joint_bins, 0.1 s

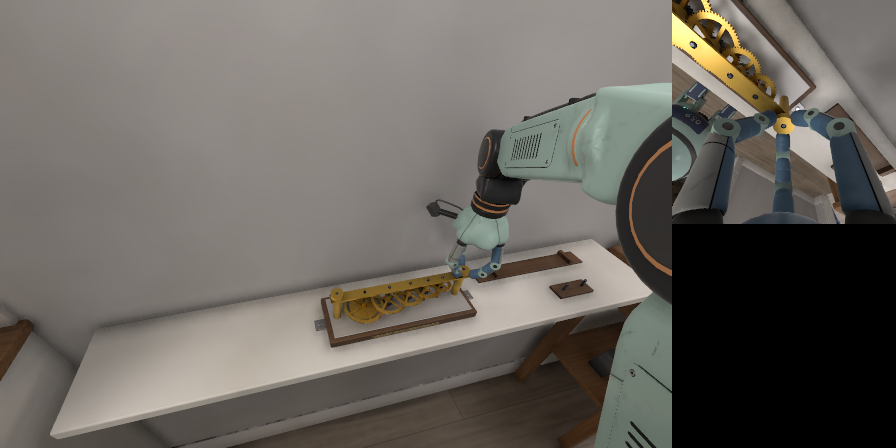R joints 23 8 100 5 63 51, 408 -163 103, -1 1 -100, 25 -97 -1, 20, tips 0 -18 147, 16 8 146, -16 8 147. Torso joints 156. Base. Camera 65 191 558, 75 -18 -63, -23 -97 0

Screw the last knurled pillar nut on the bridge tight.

128 127 130 128 125 110 46 128 126 128 129 129 128 126 129 128 128 128 128 128
